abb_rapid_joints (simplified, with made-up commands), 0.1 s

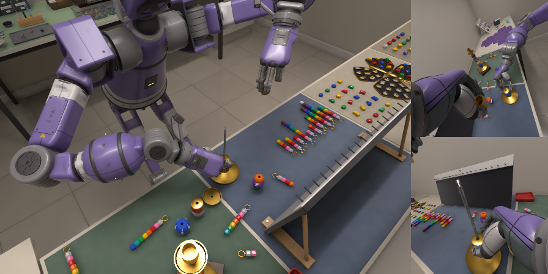R joints 84 53 -68 125 52 -41 77, 463 -3 70, -14 69 -71, 98 20 0, 18, tips 15 24 124, 15 68 125, 7 45 63, -10 43 56. L joints 141 56 -79 110 110 -74 -2, 471 129 286, 0 0 -100, -51 86 0, 22, tips 15 -28 124, 24 -64 125, 6 -64 125, -11 -43 56. Torso joints 342. Base. Camera 797 -315 666, -54 40 -74, 62 78 -3
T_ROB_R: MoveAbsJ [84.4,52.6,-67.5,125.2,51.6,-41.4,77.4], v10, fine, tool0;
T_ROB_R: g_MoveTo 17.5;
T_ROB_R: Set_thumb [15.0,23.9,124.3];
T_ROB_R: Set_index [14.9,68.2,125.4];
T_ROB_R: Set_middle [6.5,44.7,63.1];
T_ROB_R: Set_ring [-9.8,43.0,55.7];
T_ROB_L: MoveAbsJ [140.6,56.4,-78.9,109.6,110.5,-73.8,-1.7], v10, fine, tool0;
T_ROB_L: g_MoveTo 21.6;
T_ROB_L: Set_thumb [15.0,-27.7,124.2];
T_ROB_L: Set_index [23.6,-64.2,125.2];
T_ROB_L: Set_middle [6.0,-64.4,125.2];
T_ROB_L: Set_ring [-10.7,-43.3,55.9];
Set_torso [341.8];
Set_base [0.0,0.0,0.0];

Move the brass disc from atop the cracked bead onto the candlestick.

T_ROB_R: MoveAbsJ [84.6,52.7,-67.7,125.0,52.4,-41.1,76.7], v10, fine, tool0;
T_ROB_R: g_MoveTo 19.2;
T_ROB_R: Set_thumb [15.0,22.1,124.4];
T_ROB_R: Set_index [14.9,69.8,125.3];
T_ROB_R: Set_middle [6.5,44.2,63.7];
T_ROB_R: Set_ring [-9.8,43.0,55.6];
T_ROB_L: g_MoveTo 6.6;
T_ROB_L: Set_thumb [16.2,-37.7,122.0];
T_ROB_L: Set_index [22.7,-59.2,123.8];
T_ROB_L: Set_middle [6.5,-59.5,123.2];
T_ROB_L: Set_ring [-10.7,-43.4,55.9];
Set_base [0.1,0.0,0.0];
